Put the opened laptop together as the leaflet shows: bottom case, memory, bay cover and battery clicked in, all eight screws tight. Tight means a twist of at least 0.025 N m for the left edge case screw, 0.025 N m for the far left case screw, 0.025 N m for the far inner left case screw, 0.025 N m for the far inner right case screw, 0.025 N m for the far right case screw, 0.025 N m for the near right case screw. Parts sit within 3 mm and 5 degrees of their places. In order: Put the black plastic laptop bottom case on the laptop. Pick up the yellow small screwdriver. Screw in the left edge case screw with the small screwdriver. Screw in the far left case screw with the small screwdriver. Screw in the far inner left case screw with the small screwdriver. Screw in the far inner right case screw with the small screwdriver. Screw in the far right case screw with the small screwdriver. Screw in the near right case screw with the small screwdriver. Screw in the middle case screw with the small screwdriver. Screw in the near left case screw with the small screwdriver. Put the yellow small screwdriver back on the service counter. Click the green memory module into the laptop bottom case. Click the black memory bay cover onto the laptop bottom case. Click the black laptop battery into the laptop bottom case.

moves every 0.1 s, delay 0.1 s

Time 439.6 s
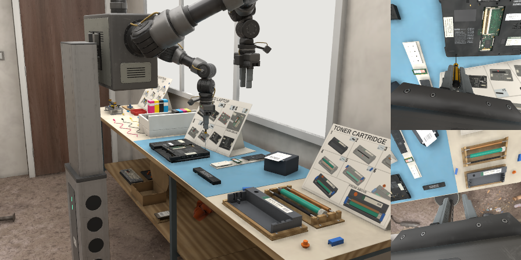C514 R546560650500600500548500412030e541470592 L511631771500600500481500598014e461533792

hold
hold
L500500500
L500499500
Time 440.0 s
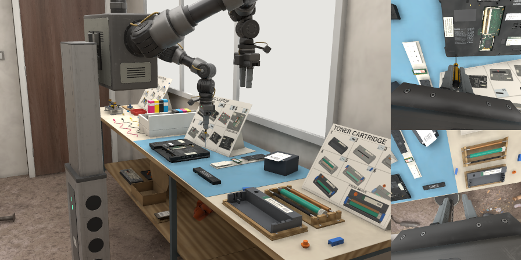C514 R546560650500600500548500412030e541470592 L511631771500600500481500598014e462533792

L500498500
L500497500
hold
hold
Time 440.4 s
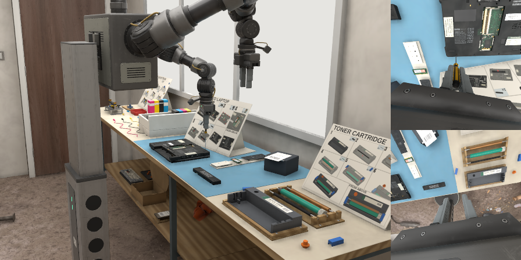C514 R546560650500600500548500412030e541470592 L511630771500600500481500598014e461533792

hold
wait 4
L499501500
hold
hold
